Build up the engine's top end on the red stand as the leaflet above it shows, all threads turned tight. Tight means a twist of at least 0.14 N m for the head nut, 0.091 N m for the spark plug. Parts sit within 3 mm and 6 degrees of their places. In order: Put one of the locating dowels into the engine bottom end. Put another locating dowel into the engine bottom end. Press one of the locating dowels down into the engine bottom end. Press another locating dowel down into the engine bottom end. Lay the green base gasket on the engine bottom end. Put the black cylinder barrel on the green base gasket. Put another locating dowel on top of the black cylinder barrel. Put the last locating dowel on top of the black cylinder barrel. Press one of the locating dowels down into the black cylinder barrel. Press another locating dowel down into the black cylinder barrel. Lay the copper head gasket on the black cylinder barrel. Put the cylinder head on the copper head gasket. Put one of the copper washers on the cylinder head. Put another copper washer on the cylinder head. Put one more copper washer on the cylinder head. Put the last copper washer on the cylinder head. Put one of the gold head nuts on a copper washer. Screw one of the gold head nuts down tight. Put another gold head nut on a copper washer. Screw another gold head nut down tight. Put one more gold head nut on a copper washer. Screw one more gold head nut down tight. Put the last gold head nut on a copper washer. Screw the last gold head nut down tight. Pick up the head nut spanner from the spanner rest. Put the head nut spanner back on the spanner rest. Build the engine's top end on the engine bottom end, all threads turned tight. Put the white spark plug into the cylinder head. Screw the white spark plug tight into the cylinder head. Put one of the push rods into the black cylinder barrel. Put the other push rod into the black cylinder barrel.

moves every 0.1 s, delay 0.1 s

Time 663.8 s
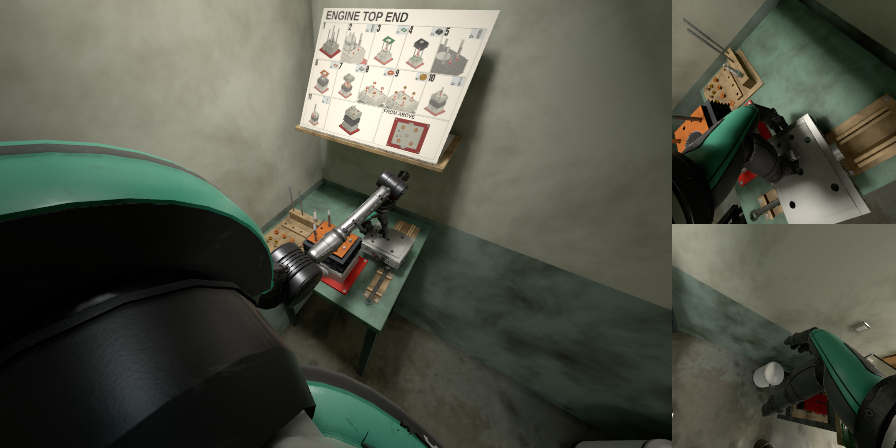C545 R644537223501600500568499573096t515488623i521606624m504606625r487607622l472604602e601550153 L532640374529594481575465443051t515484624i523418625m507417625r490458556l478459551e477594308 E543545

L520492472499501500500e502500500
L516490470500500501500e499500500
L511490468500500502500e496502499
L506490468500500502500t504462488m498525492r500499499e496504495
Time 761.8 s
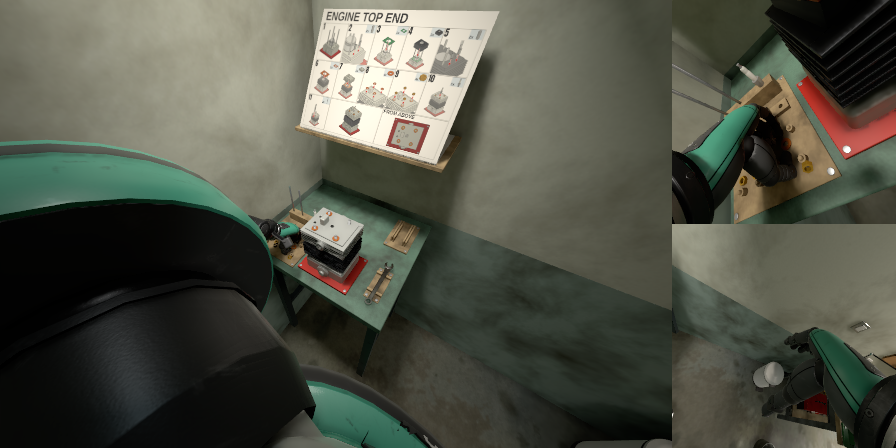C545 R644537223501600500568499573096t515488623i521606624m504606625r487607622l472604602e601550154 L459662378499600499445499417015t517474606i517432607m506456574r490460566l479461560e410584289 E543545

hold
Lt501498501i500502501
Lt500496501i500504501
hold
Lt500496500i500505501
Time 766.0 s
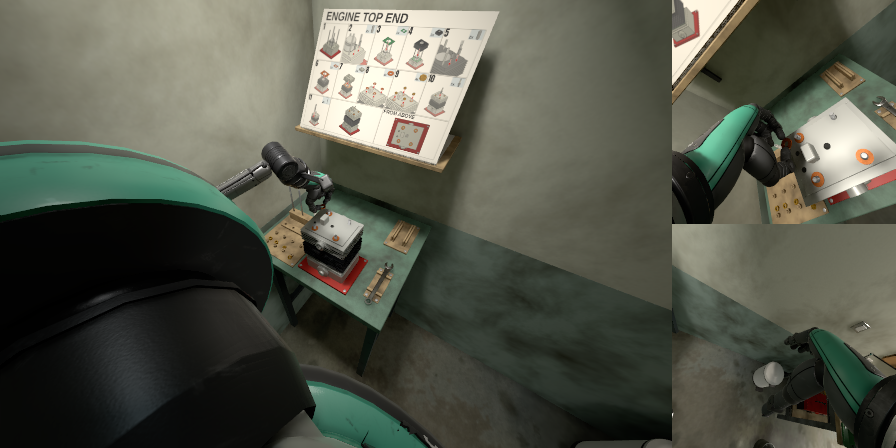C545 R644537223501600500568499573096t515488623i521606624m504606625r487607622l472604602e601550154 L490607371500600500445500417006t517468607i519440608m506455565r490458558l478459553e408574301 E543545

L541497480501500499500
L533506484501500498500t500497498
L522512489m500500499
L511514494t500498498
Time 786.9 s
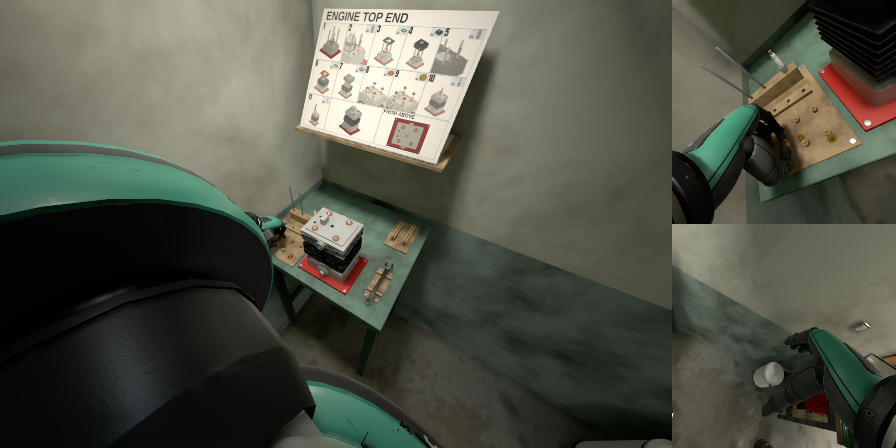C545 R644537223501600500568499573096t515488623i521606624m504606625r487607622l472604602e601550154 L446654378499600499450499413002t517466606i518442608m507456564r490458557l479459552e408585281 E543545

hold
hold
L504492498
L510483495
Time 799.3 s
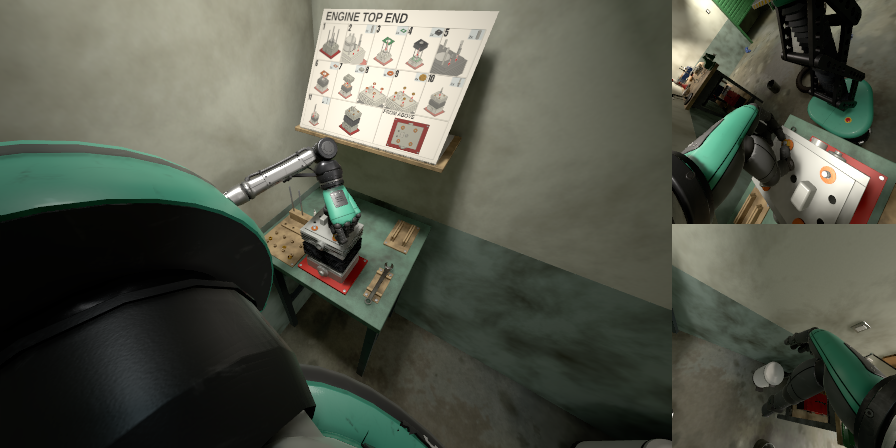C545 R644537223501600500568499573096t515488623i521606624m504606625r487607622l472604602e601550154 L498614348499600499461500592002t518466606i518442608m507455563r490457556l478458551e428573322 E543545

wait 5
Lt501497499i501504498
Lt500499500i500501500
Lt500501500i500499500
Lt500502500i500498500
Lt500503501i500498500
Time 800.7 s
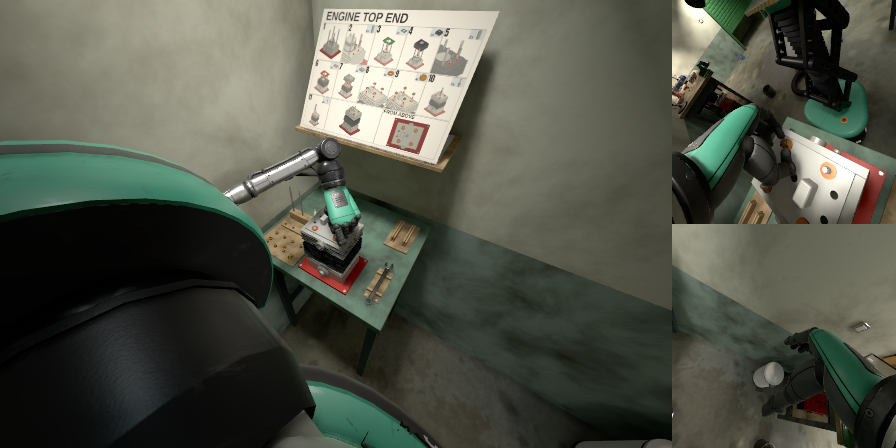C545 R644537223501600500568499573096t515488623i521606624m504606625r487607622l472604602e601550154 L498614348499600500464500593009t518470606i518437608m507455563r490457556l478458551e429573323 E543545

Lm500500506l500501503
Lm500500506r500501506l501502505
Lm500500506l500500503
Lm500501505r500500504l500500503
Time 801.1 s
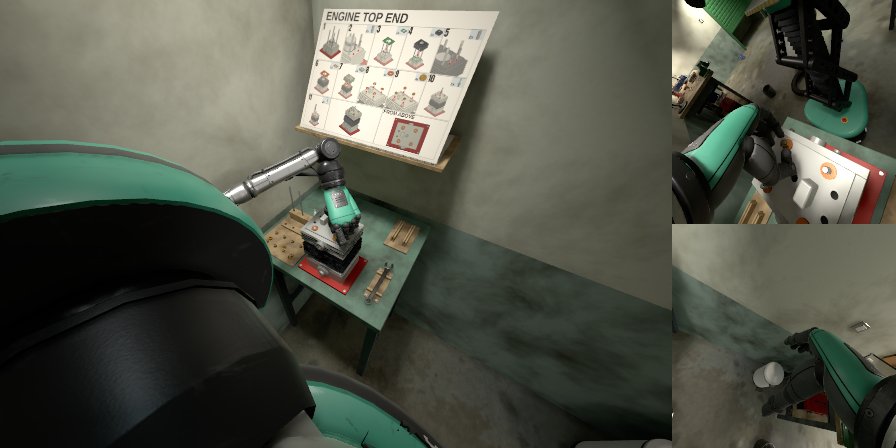C545 R644537223501600500568499573096t515488623i521606624m504606625r487607622l472604602e601550154 L498614348499600500464500593010t518471606i517435608m507455570r490459562l478460556e429573323 E543545

Ll500500502
Lr500500502
hold
Lr500501501l501500501e504508496
Lr500501501e509517493
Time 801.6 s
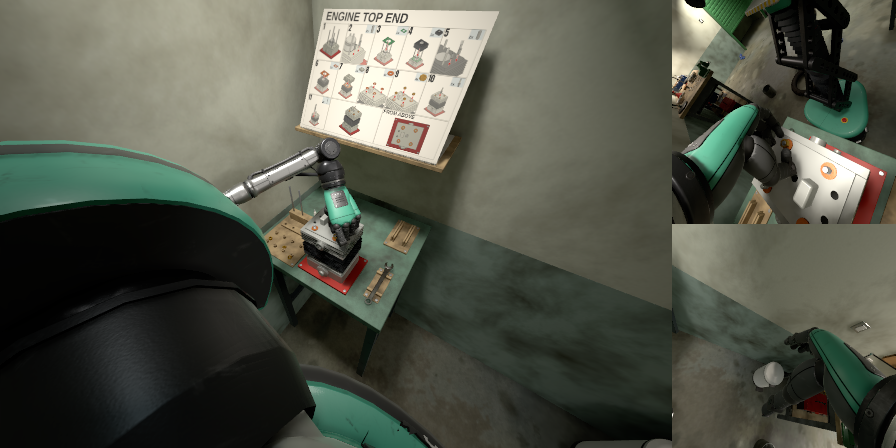C545 R644537223501600500568499573096t515488623i521606624m504606625r487607622l472604602e601550154 L498614348499600500464500593010t518471606i517435608m507456574r490459565l478460558e429573323 E543545

Ll500501501e512521490
Ll500501501
hold
hold
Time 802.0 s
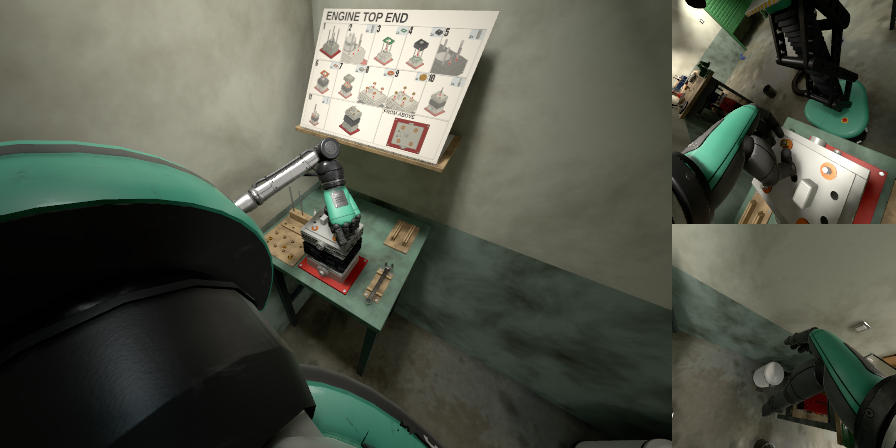C545 R644537223501600500568499573096t515488623i521606624m504606625r487607622l472604602e601550154 L498614348500600499464500593010t518471606i517435608m507456574r490460566l478461560e432579320 E543545

hold
L499500501500490500500
L500500501500477500500
L499500500500463500500
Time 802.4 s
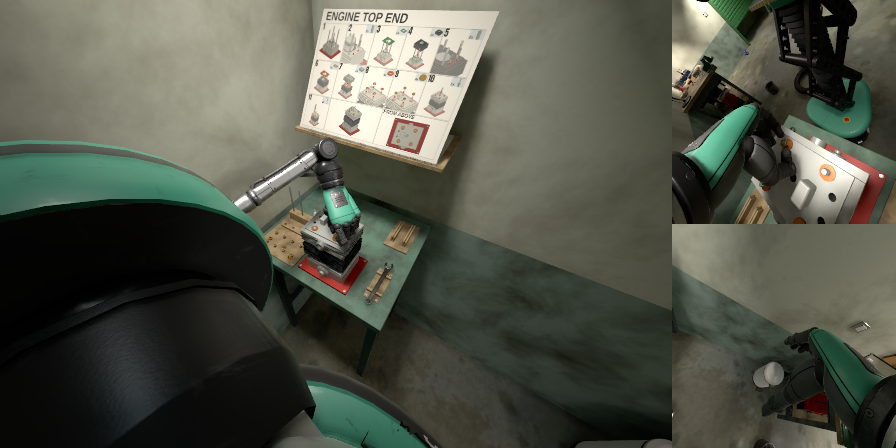C545 R644537223501600500568499573096t515488623i521606624m504606625r487607622l472604602e601550154 L498614348499600500455500590010t518471606i517435608m507456574r490460566l479461560e431579319 E543545

L499499500500453500500
L498499501500447500500
L498500501500446500500
L498500500500446500500
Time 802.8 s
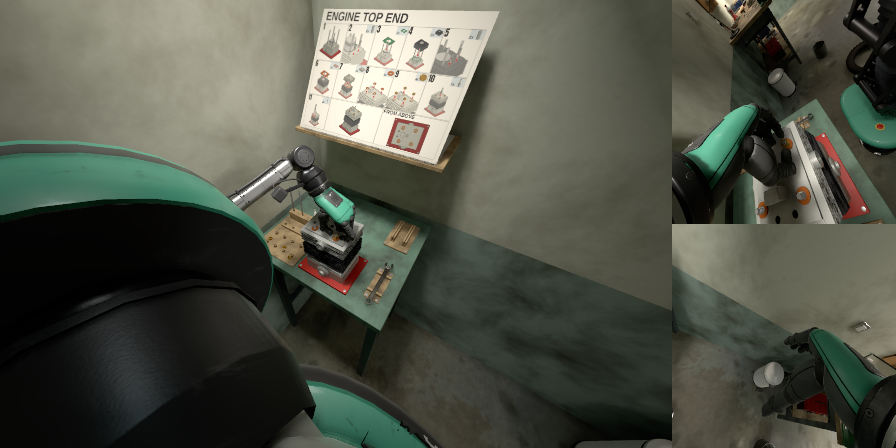C545 R644537223501600500568499573096t515488623i521606624m504606625r487607622l472604602e601550154 L498614349499600500410499543010t518471606i517435608m507456574r490460566l479461560e421582309 E543545

L499500500500446500500e489517456
L499500500500446500500
L499500499500446500500e504519460
L499499499500447500500
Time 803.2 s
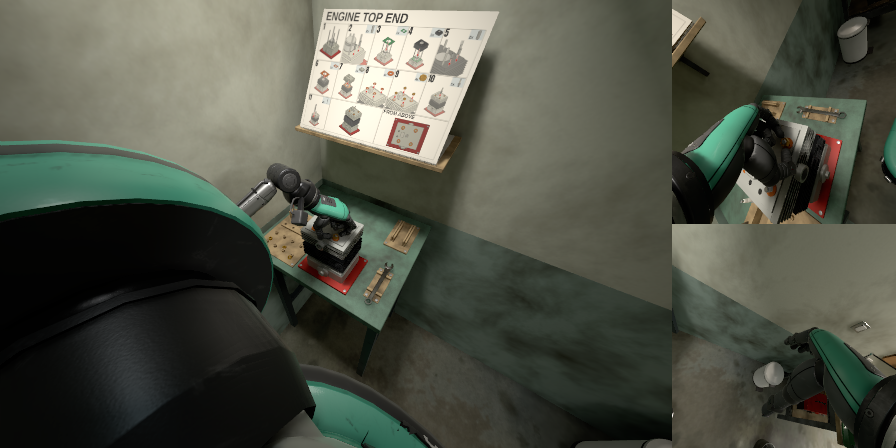C545 R644537223501600500568499573096t515488623i521606624m504606625r487607622l472604602e601550154 L497614349499600499405499468010t518471606i517435608m507456574r490460566l479461560e416588292 E543545

L500499499500447500500
L500500499500446501500e529524479
L500500499500446501500
L501500498500446501500
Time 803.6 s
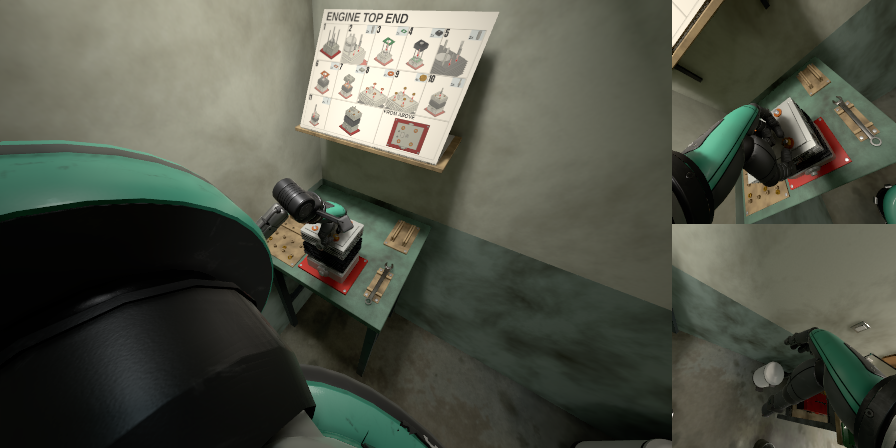C545 R644537223501600500568499573096t515488623i521606624m504606625r487607622l472604602e601550154 L497614349500600499454499411010t518471606i517435608m507456574r490460566l479461560e423596279 E543545

L501500498500448501500
L502500498500456501500
L502500498500468501500t500497500i501503499
L502500498500483501500t500495500i501506499
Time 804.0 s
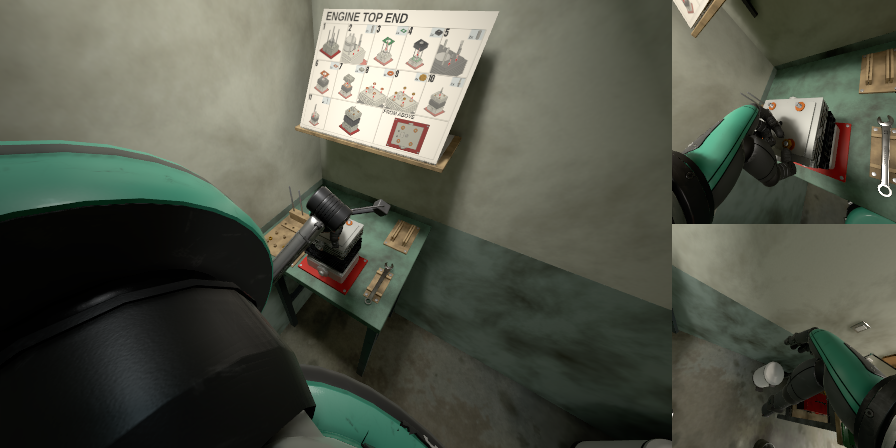C545 R644537223501600500568499573096t515488623i521606624m504606625r487607622l472604602e601550154 L496614348501600500519500402010t518471606i517435608m507456574r490460566l479461560e439604277 E543545

L501501499499494501500i501505500
Li500505500
Lt500502500i500505500
Li500501500
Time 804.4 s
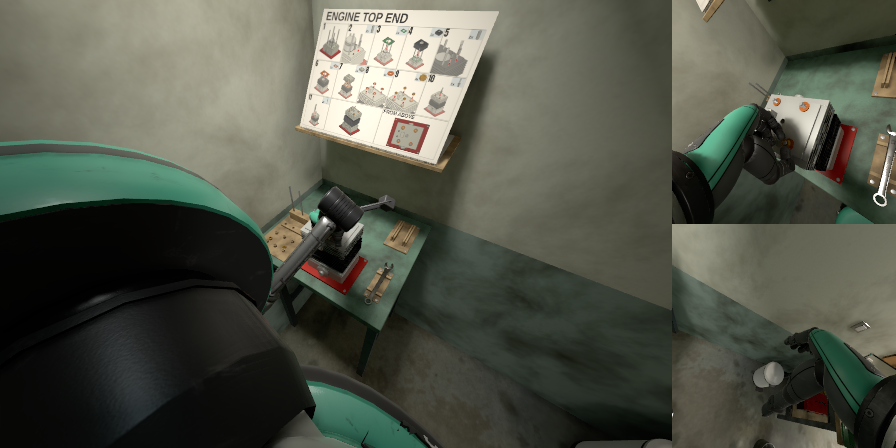C545 R644537223501600500568499573096t515488623i521606624m504606625r487607622l472604602e601550154 L497614348500600499529499404003t518467606i518441608m507456574r490460566l479461560e445605278 E543545

Lt500499499i500502498r500500499l500500499
Lt501496498i501504497m500500497r500500497l501500497
L500500499500502500500t501495498i501505497
L500500500500510500500m500500497r500500497l501499497
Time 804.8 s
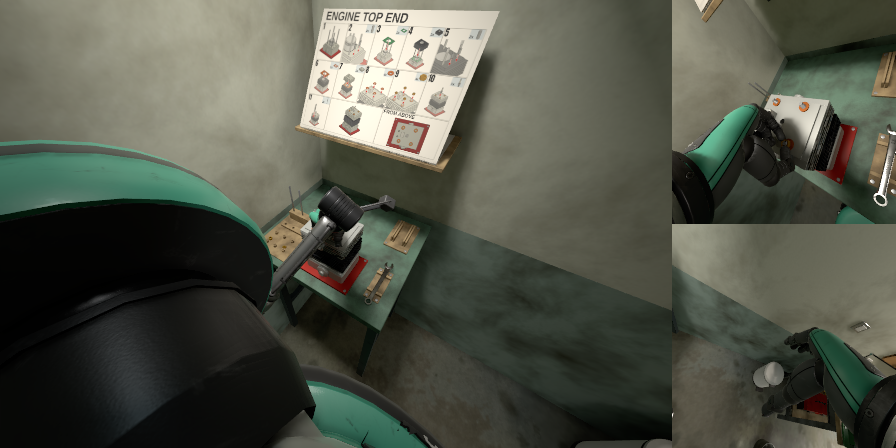C545 R644537223501600500568499573096t515488623i521606624m504606625r487607622l472604602e601550154 L497614348500600499528499404002t518467606i518442607m507456572r490460564l479461558e445605278 E543545

L500500500500522500500t500495498i501507497m500500497r500500497l501500497
L500500501500537500500m500500497r500500497l500500498
L500500501500548500500m500500497r500500497l500500498e454483501
L500500501500553500500m500500497r500500497l500500498
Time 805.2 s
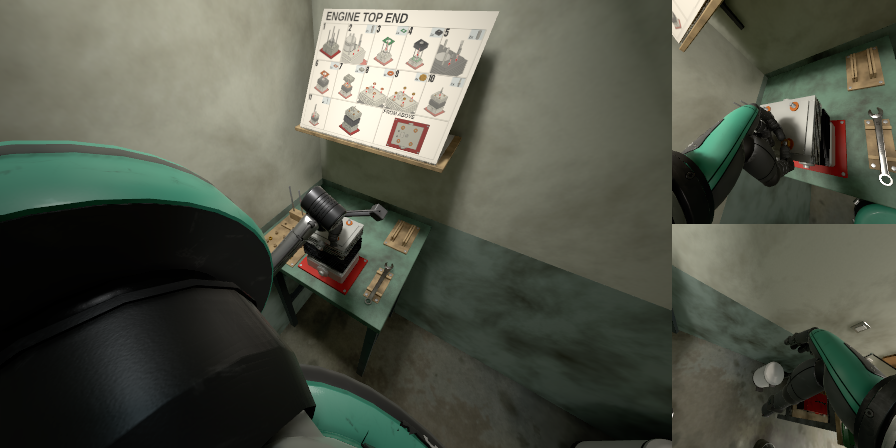C545 R644537223501600500568499573096t515488623i521606624m504606625r487607622l472604602e601550154 L497614348499600499491499400002t518466606i518442608m507456568r491460560l479461555e437603277 E543545

L501501501500554500500
L501501500500554499500m500500497r500499498l500499498
L501501500500554499500
L501501500500554499500e482477529
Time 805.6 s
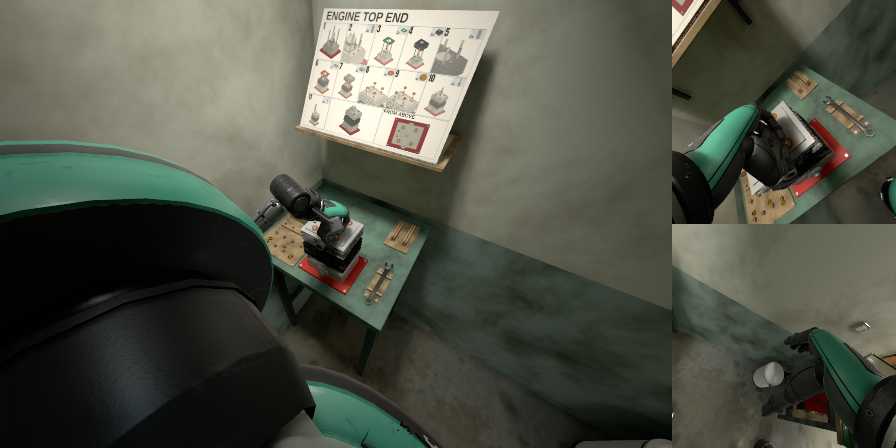C545 R644536223501600500568499573096t515488623i521606624m504606625r487607622l472604602e601550154 L497614349499600499425498434001t517466606i518442608m507456565r491460558l479460552e420594282 E543545

L501501500500554499500m500499498r499499499l500499499
L501500499500555499500
L501500499500555500500e506481543
L501501499500554500500r500498499l500499500
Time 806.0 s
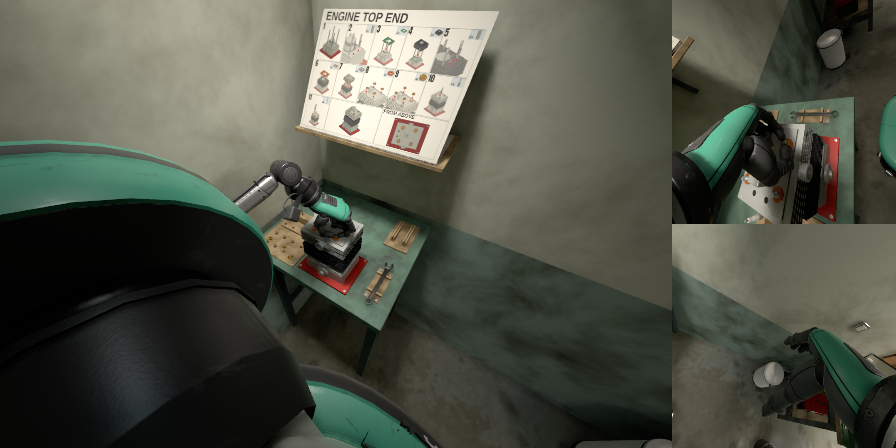C545 R644537223501600500568499573096t515488623i521606624m504606625r487607622l472604602e601550154 L498614348499600500400499505002t517466606i518442608m507455563r490459557l478459551e415585296 E543545

L501501499500554500500
L500501498500554500500
L500500498499553500500
L500500499499544500500e522483531
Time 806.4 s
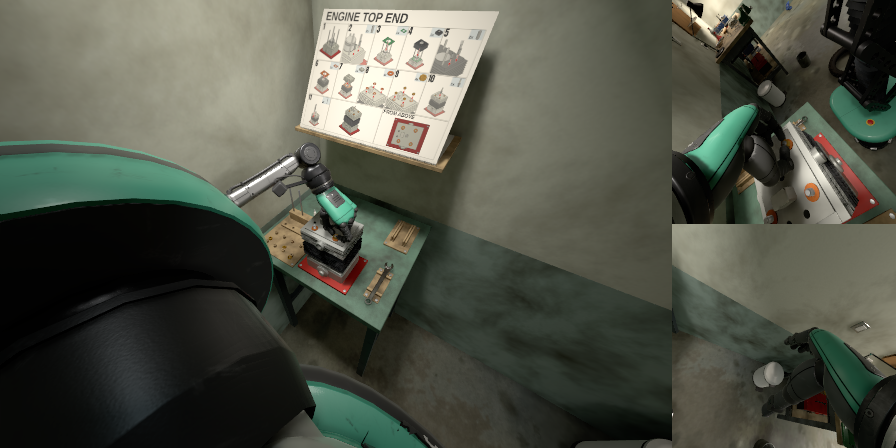C545 R644537223501600500568499573096t515488623i521606624m504606625r487607622l472604602e601550154 L498614348499600500431499572002t517466606i518442608m507455562r490457556l478458551e421578314 E543545

L500500499500532500500e514481524
L499500500500517500500
L499500500500506500500
hold
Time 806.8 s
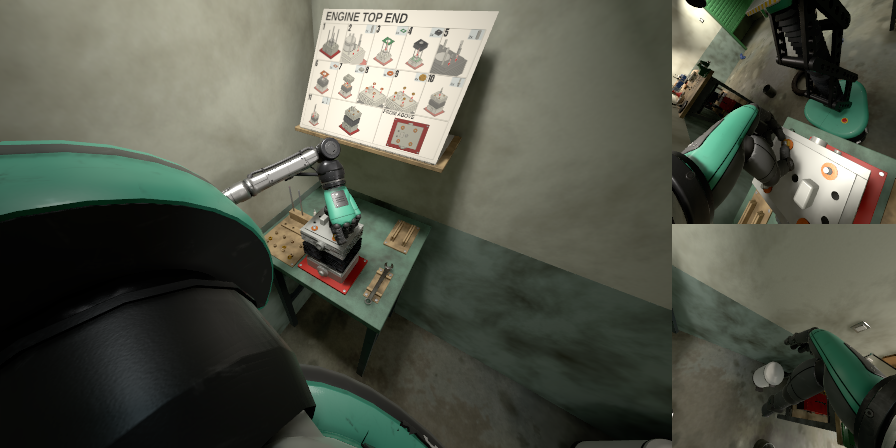C545 R644537223501600500568499573096t515488623i521606624m504606625r487607622l472604602e601550154 L498614348499600499464501593002t517466606i518442608m507455562r490457556l478458551e428572323 E543545

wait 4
Lt501498499i501504498
Lt501500500i500501500
Lt500501500i500499500
Lt500502500i500498500
Lt500503501i500498500
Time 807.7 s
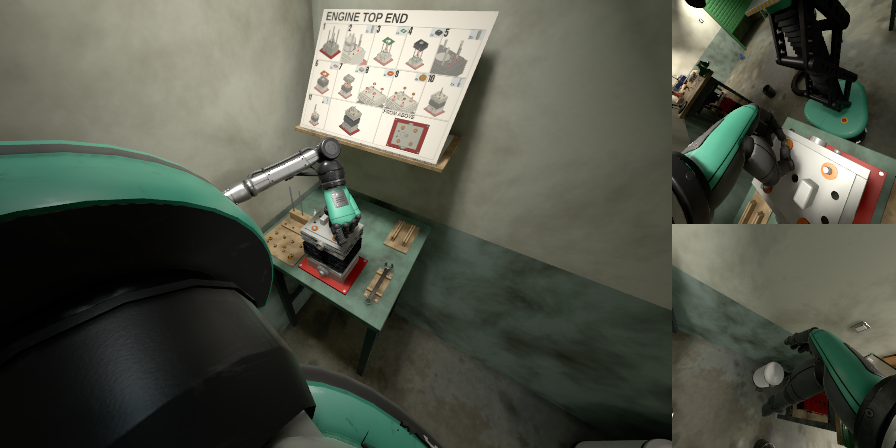C545 R644537223501600500568499573096t515488623i521606624m504606625r487607622l472604602e601550154 L498614348499600499464500593003t518466606i518441608m507455562r490457556l478458551e429572323 E543545

Lt500503500i500497500
Lt500503500i500496500
L500500500i499496500m500500502r500501501l500501501
Lm500501506r500501502l500500503
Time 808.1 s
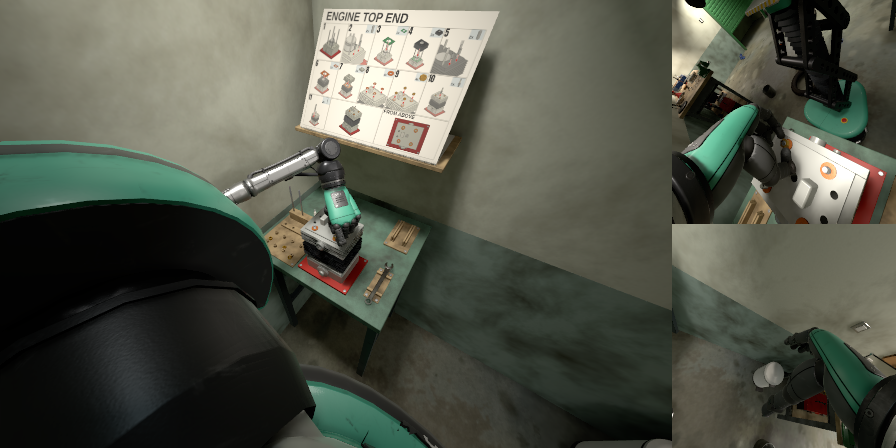C545 R644537223501600500568499573096t515488623i521606624m504606625r487607622l472604602e601550154 L498614348499600499464500593009t518470606i518437608m507455562r490457556l478458551e429572323 E543545

Lm500502507r500502506l500501504
L500500500500494500500m499501507r500501504l501502506
L500500500500484500500m499500506
L499500501500471500500r500502503l500500502
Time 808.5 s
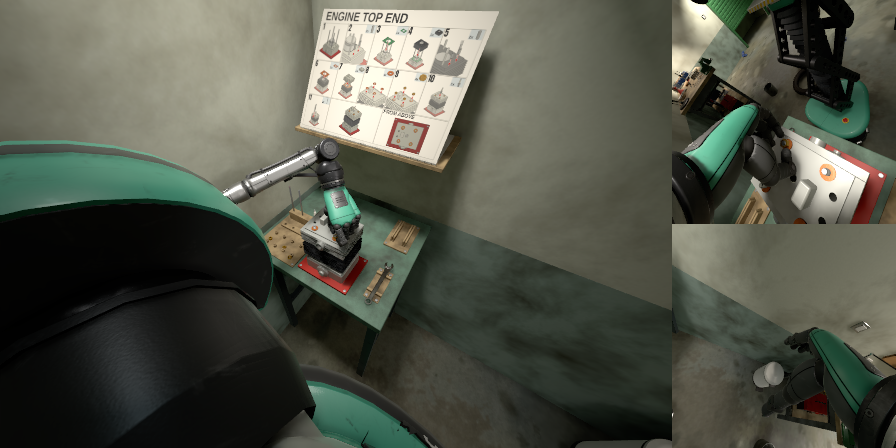C545 R644537223501600500568499573096t515488623i521606624m504606625r487607622l472604602e601550154 L498614348499600499459500591010t518471606i517435608m506457571r490459561l478460557e428572323 E543545

L499500501500458500500l500500502
L498499501500450500500r500501503
L498499500500447500500
L499499500501446499500r500499501l501501501e470506461
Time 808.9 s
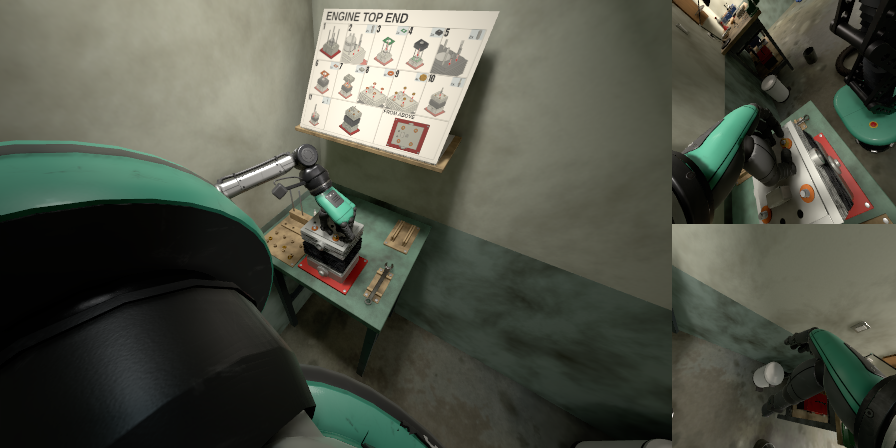C545 R644537223501600500568499573096t515488623i521606624m504606625r487607622l472604602e601550154 L498614348498600499414499552010t518471606i517435608m506457574r490461564l478460559e416569316 E543545

L499500500501446500500r500499501
L498500500500446500500r500499501
L498500500500446500500e493520463
L499500499500446500500
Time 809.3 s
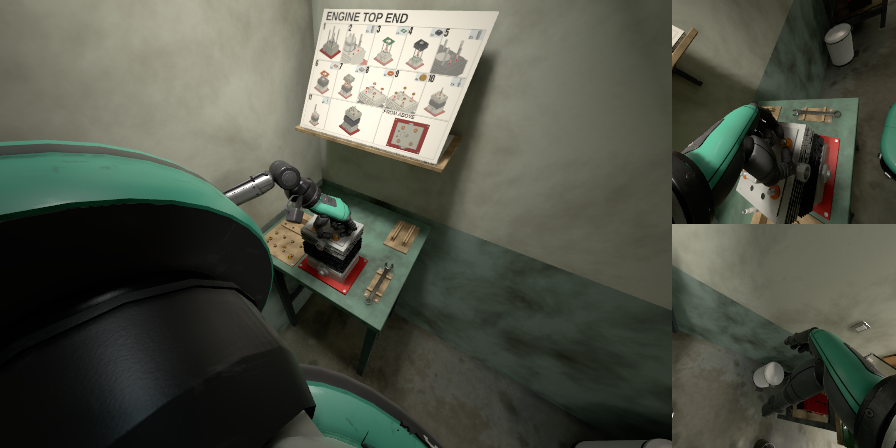C545 R644537223501600500568499573096t515488623i521606624m504606625r487607622l472604602e601550154 L497614349499600499402499478010t518471606i517435608m506457574r490460566l479461560e406572301 E543545

L499500499500446500500
L499501499500446500500e519530482
L500501499501445501500
L500500499500445501500
